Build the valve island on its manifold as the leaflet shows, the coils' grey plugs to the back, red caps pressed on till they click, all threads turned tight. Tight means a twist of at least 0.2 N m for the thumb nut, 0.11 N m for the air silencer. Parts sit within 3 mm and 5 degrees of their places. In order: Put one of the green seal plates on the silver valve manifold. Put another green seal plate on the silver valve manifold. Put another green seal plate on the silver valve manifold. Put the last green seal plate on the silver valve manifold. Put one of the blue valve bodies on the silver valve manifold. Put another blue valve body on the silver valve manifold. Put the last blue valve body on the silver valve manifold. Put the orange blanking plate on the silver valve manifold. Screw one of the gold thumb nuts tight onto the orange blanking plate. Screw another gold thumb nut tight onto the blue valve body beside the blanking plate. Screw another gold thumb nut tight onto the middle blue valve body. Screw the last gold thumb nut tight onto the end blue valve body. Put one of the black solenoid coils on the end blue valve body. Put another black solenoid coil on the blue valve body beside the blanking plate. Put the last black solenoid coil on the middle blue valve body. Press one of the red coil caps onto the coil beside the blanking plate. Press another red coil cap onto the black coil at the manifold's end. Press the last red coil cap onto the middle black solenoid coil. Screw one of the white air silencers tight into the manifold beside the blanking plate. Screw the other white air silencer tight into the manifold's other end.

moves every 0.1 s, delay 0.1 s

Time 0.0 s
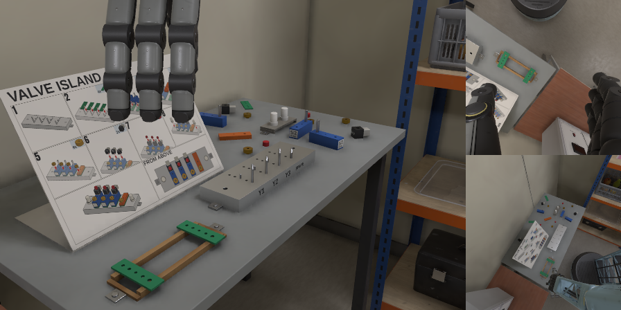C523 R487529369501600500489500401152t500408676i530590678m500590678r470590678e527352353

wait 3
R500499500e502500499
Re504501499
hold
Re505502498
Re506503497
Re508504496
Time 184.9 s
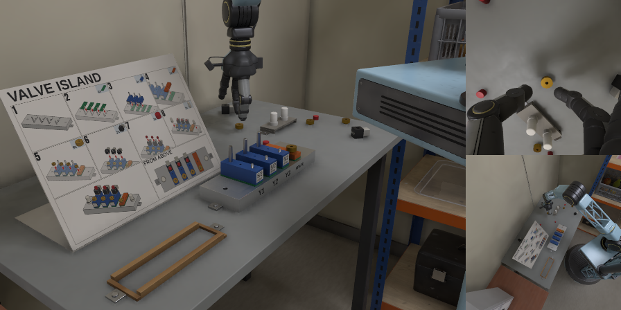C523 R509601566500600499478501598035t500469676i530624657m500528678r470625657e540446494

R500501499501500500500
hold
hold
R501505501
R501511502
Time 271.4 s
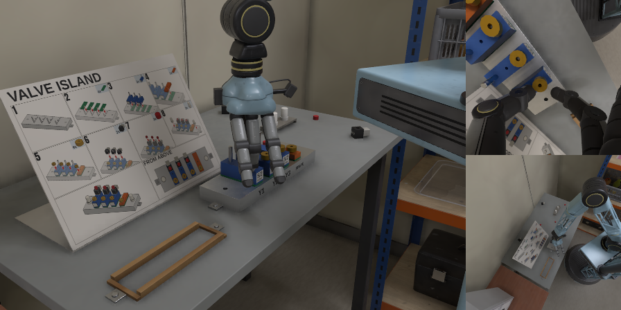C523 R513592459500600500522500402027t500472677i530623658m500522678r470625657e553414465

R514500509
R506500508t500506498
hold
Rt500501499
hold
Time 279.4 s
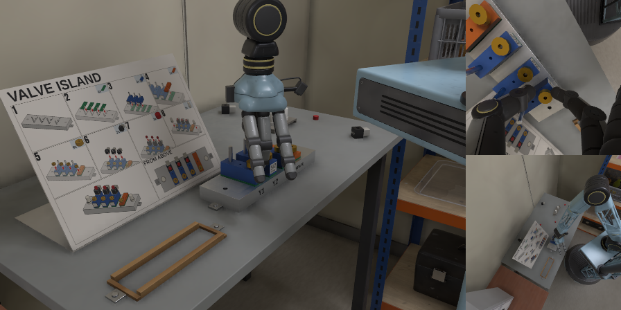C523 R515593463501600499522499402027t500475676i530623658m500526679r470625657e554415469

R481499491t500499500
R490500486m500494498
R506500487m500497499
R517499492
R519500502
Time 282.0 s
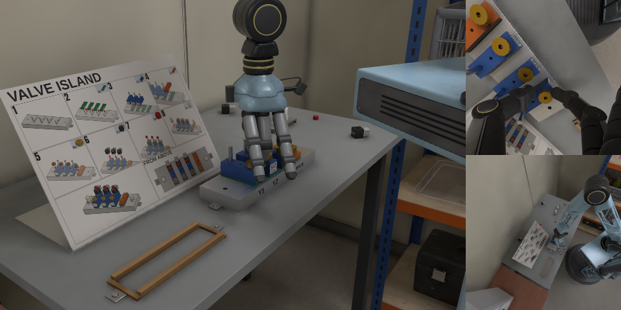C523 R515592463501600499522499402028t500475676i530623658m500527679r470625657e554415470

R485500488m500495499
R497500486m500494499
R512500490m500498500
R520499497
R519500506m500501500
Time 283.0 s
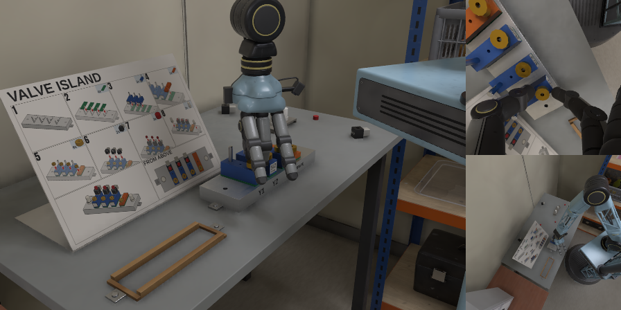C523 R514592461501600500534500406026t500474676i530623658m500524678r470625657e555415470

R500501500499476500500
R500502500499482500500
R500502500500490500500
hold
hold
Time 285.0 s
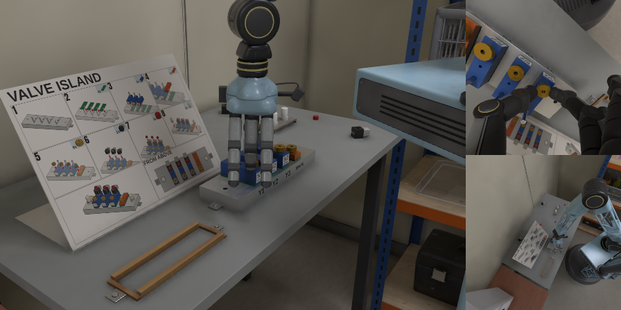C523 R514593461500600500486500401017t500478675i530609670m500519677r470606671e551414462

R502500499500514499500i500497502r500493504
hold
hold
R500500500
hold
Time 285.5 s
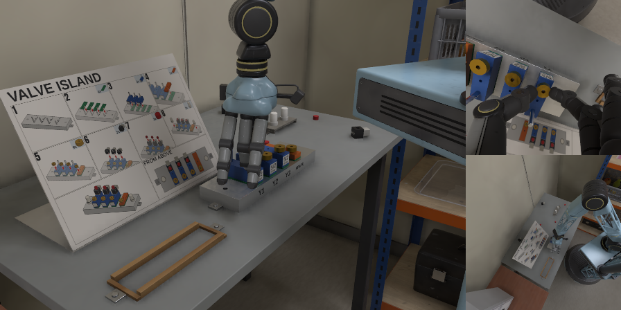C523 R514593461501600500470500404017t500478675i530605672m500519677r470599675e550414461

hold
hold
R500500500
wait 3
Rt500527488m500459478r500499500
Rt500513495m500479492
Rt500499500m500499500r500501500
Rm500501500r500501500
hold
Rt500500499
Rt500499500m500500499
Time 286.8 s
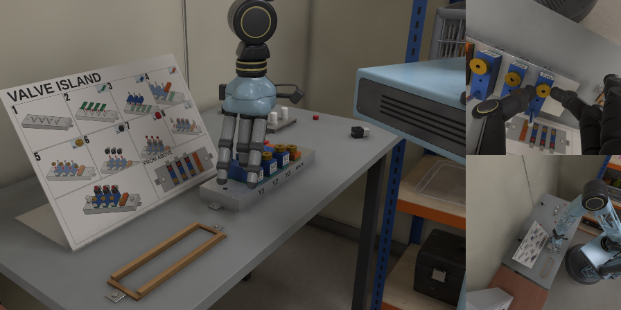C523 R513593461501600500470500404023t500475675i530605672m500522677r470599675e550414461

Rt500498500m500501500
hold
R501500499m500501500
R502499499
R502499499i500502498m500501500r500503498
Rt500501500
R501499499
R500497500i500502499
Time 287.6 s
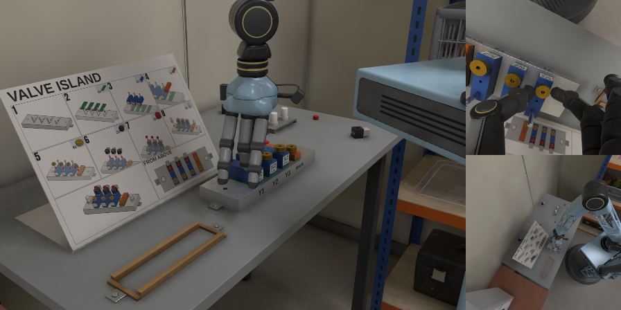C523 R514593461501600500470500404025t500474675i530606671m500523677r470601674e550414461

R500497500500496500500t500502500i500501500m500499500
R500498500500490500500
R500500500500477500500t500500501i500507496m500501500r500509494
R500500500500462500500t500499500i500507495r500510494
R501500500500451500500
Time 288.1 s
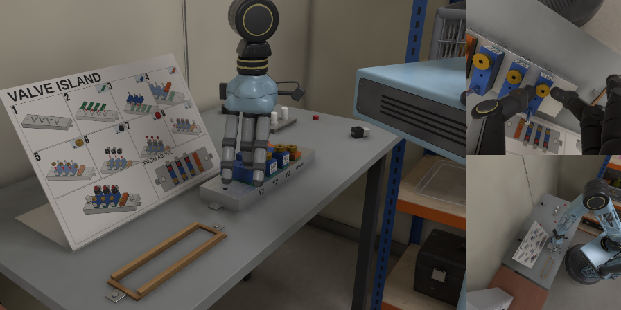C523 R514592461501600500492500400024t500475675i530610668m500522677r470606671e552414464

R501500500500448500500t500499501i500507494m500501501r500510493
R500501500500456500500t500500501i500511491m500500501r500514489
R500502500499470500500
R500502500499484500500r500507494
R500501500
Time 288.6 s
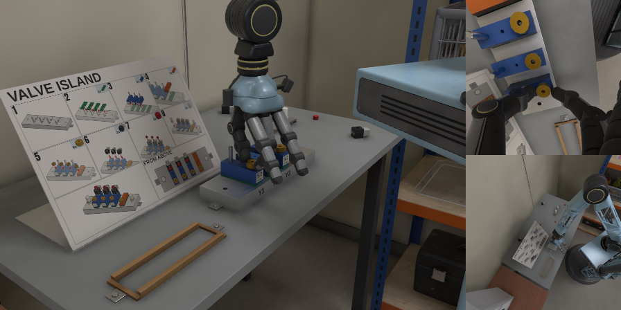C523 R514593461501600500560499420025t500475676i530624658m500524678r470624658e556416474

hold
hold
hold
hold
R500500500501501500500t500503500m500497500
Rt500506500m500494500
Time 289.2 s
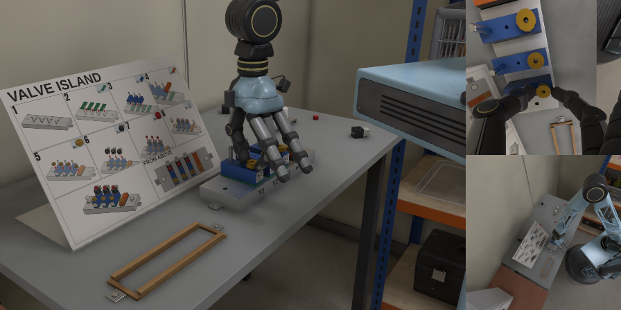C523 R514593461501600500561499421025t500475676i530625657m500523678r470625657e555416473

hold
R501500501500501500500t500506497i500499501m500490496r500499501
R501501501500502500500t500517492i500496503m500473487r500494505
R501502500500507500500t500526487i500492507m500461478r500493506
R500501500500512500500t500528486i500492506m500458476r500492506
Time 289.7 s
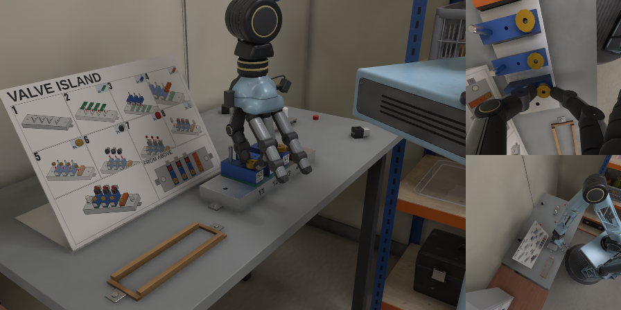C523 R514593461501600500559500419019t500478676i530622660m500520678r470621660e555416472

R501501500500515500500t500529486i500492506m500457475r500492506
R501501500500515500500i500492506r500492506
R502501500500516500500i500492505r500492505
R501500500500516500500i500492505r500492505
R502500500500516500500i500492505m500458476r500492505
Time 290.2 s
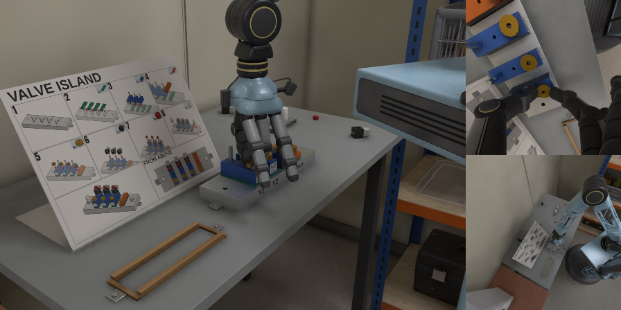C523 R514593461500600500537500407017t500479675i530609669m500519677r470609669e553415469

R501500500500515500500i500492505r500492505
R501500500500510500500t500523490i500492505m500464482r500492505
Rt500522490i500495503m500466483r500493504
Rt500525488i500498501m500462479r500496502
Rt500528486m500458476
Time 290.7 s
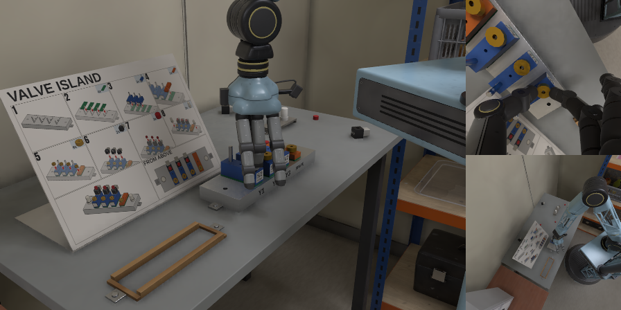C523 R514593461500600500521500402017t500479675i530599675m500519677r470598676e553415467

hold
R501500500500505500500r500499500
R501500500500511500500
R500500499500516500500
R500500499500518500500i500499500r500499500
R501500499500519500500
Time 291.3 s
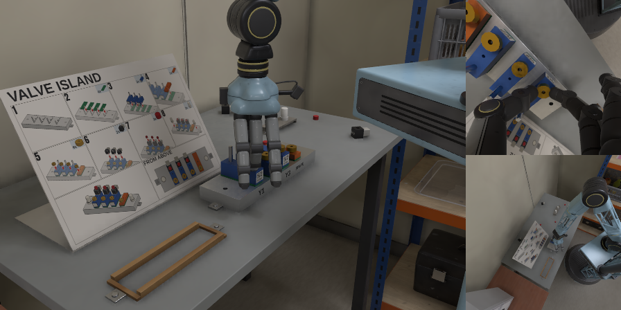C523 R514593461500600500506500400016t500479675i530599675m500519677r470596676e552414465

R501500499500519500500
R500500499500515500500i500498501
hold
hold
hold
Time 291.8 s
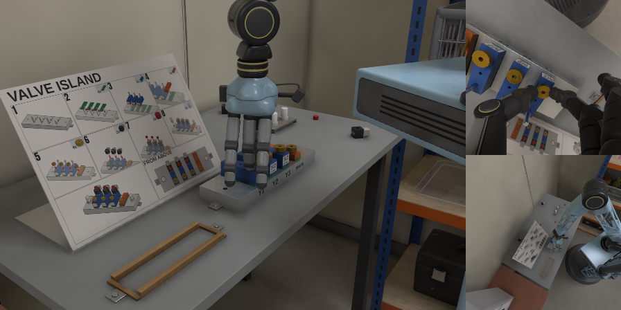C523 R514593461501600501484501401016t500479675i530596676m500519677r470595676e551414463

R500500499499506500500
R500500499499512500500
R500500499500515500500
R500500499500515500500
R500500499500510500500
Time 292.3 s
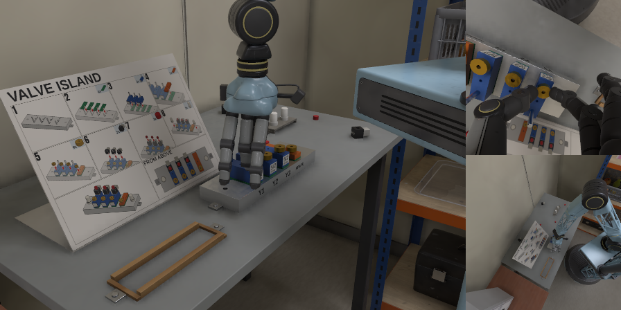C523 R514593461501600500467500405016t500479675i530596676m500519677r470595676e550414461

hold
hold
R500500499500507500500
R500500499500513500500
R500500499500511500500
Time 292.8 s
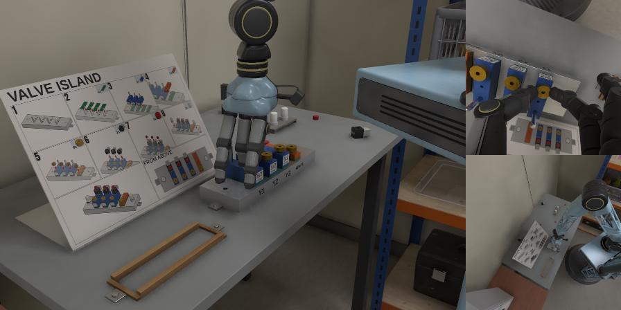C523 R514593461501600500457501410016t500479675i530596676m500519677r470595676e550414460

hold
R500501499500502501500
hold
hold
hold
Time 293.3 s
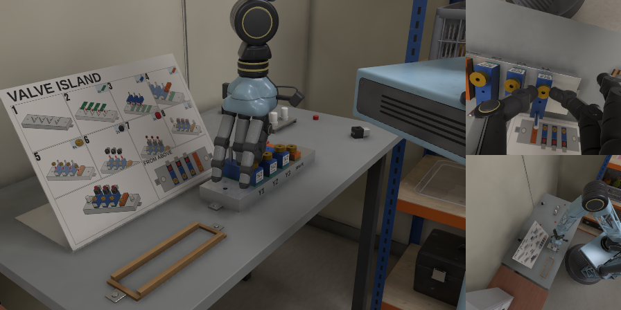C523 R514593461500600500454500411016t500479675i530596676m500519677r470595676e550414459

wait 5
R500500499t500516494m500475489
R500499499t500501499m500497499
R500498499t500499500m500501500
R500496499
R500488500t500500499
R501479504t500501500e520486498
R503471519t500497500i500504498m500504500r500504498e529483500
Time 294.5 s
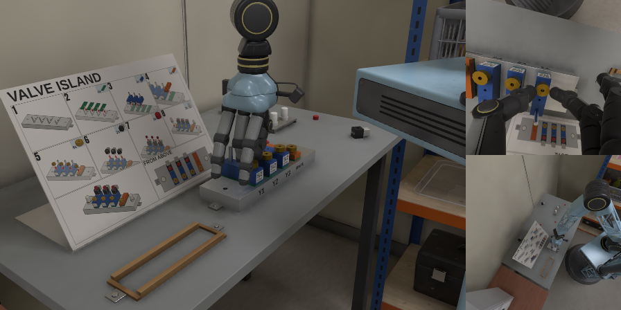C523 R514589461500600500453500412020t500477675i530596676m500520677r470595676e554411459

R505470534500501500500t500492501i500516491m500508501r500515492e533484509
R506478549500503500500t500488501i500520487m500511501r500520489e530491520
R507488557499505499500t500487501i500520487m500512501r500519488e523499527
R508496561499507499500t500487500i500514489m500512500r500514490e517505530
R508497561500507500500t500491500i500509493r500510492e515506529
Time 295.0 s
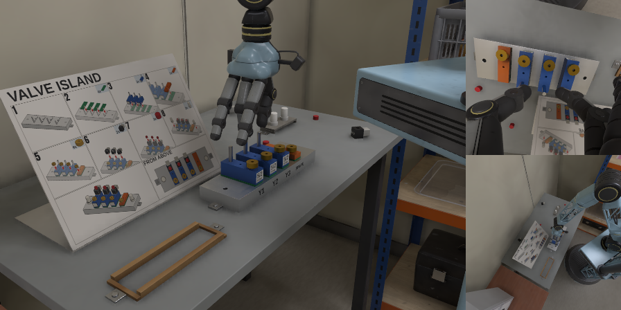C523 R517579484501600499448500415047t500464676i530621661m500534678r470617663e567407468

R509497560501506500500
R508496560501506500500i500505496m500502500r500504497
R507497561501506500500
R505497561501507500500r500501499
R498500559501506500500
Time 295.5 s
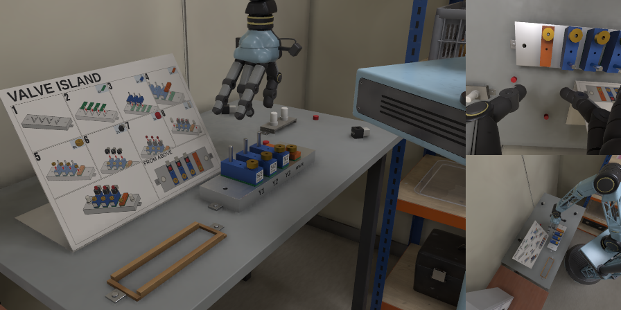C523 R521578515500600500439500421057t500459676i530623658m500539678r470624657e574411482

R488503557500506500500i500502498
R475507552500506500500
R465509546501507500500
R455512536501506501500
R450514529501506501500
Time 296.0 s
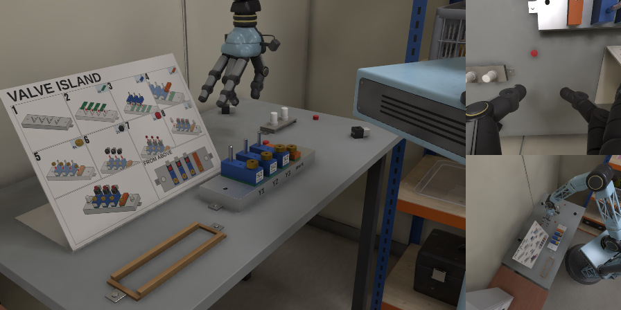C523 R507581539500600499431500428057t500459676i530623659m500539678r470624657e568424496

R447515524501505501500
R444515519
R442515514
R442516511
R442515505
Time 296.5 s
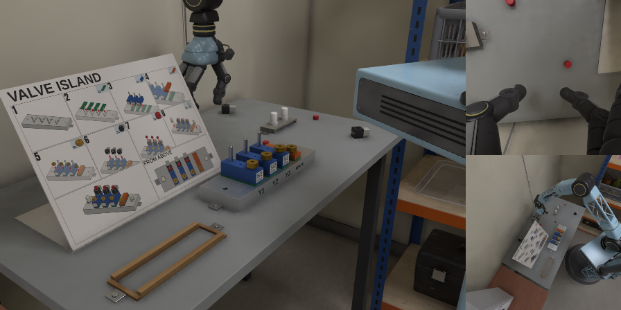C523 R480589549500600499427500431057t500459676i530623659m500539678r470624657e552442502

R442514499
R443512489e462530489
R445510479e464526484
R449506466501500501500
R456504458
